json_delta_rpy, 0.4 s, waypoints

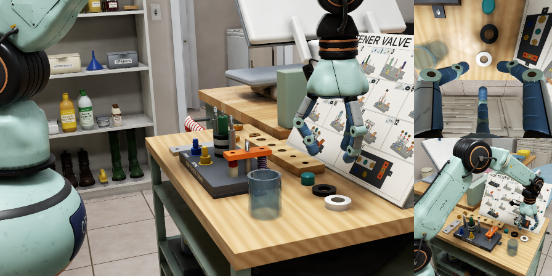R 513 -181 103, 0 1 -100, 92 -39 -1, 55, tips 0 -35 146, 31 17 147, -31 18 147. Base. Camera 175 -890 340, 16 95 -26, 98 -19 -5

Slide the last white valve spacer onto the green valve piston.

{"arm": {"position": {"x": 3.0, "y": -4.2, "z": -88.2}, "rotation": {"roll": -0.5, "pitch": 0.0, "yaw": -0.2}, "thumb": {"thumb_x": 0.0, "thumb_y": -0.1, "thumb_z": 0.0}, "index": {"index_x": 0.1, "index_y": 0.0, "index_z": 0.0}, "middle": {"middle_x": -1.0, "middle_y": -0.4, "middle_z": 0.0}}, "base": {"forward": -0.2, "left": 0.1, "turn_left": 0.0}}
